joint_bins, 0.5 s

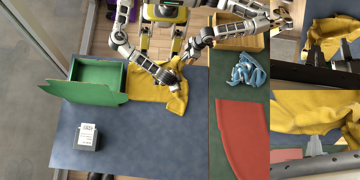R joints 90 8 -104 72 118 -57 123, 458 97 81, -15 47 -87, -94 -35 -3, 0. L joints 116 53 -114 138 -89 57 -4, 327 108 154, 17 -33 -93, 99 6 16, 4. Torso joints 379. Base. Camera 863 -106 1220, -29 -3 -96, -10 100 0

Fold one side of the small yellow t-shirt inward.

110 118 117 135 121 161 174 0 126 129 127 128 126 126 127 3 130 128 128 128
